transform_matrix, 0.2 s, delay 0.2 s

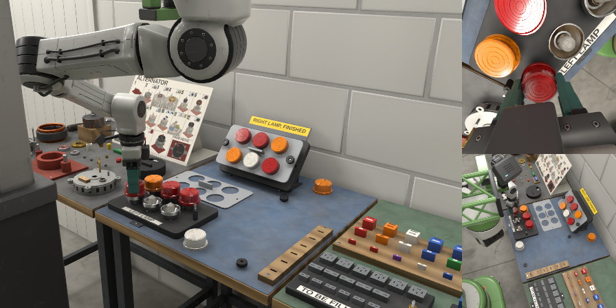R 497 427 79, 0 0 -100, -70 -71 0, 53. Base. Camera -261 -526 613, 73 58 -35, 63 -78 2
matrix: 0.715 -0.699 0.000 0.497 -0.699 -0.715 -0.003 0.427 0.002 0.002 -1.000 0.079; gripper: 0.053
base: 0.000 0.000 0.000

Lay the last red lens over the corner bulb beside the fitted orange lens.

matrix: 0.715 -0.699 0.000 0.497 -0.699 -0.715 -0.001 0.427 0.001 0.001 -1.000 0.069; gripper: 0.049
